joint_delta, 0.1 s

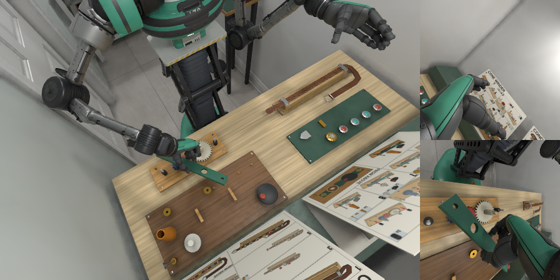R joints 29 61 -36 109 82 -76 -105, 438 -249 112, 53 -5 -84, -53 76 -38, 18, tips 16 23 124, 16 68 126, 6 45 63, -10 43 56, -22 42 51. L joints 3 -1 16 140 19 -55 74, 486 260 391, 80 -60 -5, -60 -80 -2, 96, tips 15 12 123, 21 -106 124, 4 -106 125, -13 -107 122, -28 -104 102. Torso joints 398. Base. Camera 684 -247 770, -40 14 -91, 51 86 -9

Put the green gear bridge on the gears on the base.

R502506498499532471410485t502523494i503477493r500499500l500500500 B500500500
